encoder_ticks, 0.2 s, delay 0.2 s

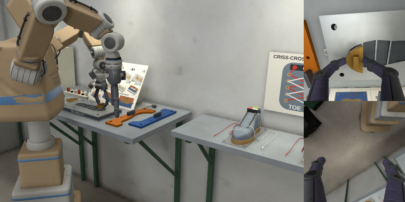R joints -19 145 27 120 -56 40 66, 327 -344 255, 0 0 -100, 0 100 0, 126, tips 0 -74 146, 0 74 147. L joints -53 136 29 126 -49 2 108, 309 348 65, 1 0 -100, -64 77 -1, 32, tips 0 25 145, 0 -24 146. Torso joints 528. Base. Camera 238 -1436 593, 19 94 -28, 98 -20 0
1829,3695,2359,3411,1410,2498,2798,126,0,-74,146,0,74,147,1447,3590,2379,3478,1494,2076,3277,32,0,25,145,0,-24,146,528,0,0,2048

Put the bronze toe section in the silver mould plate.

1829,3695,2359,3411,1410,2498,2798,126,0,-74,146,0,74,147,1431,3594,2380,3460,1501,2084,3278,17,0,5,137,0,8,133,528,0,0,2048
